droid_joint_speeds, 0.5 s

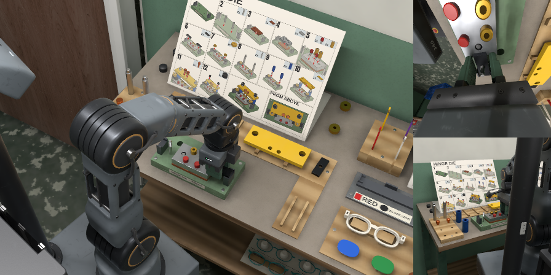R joints 1 -4 134 0 50 77, 354 -3 63, 0 0 -100, 98 22 0, 29. Torso joints 360. Base. Camera -248 -487 1152, 47 41 -78, 67 -74 1

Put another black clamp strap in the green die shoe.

[0.11, -0.07, -0.16, 0.00, 0.23, -0.36, 0.63, 0.000, 0.000, 0.000, 0.000]
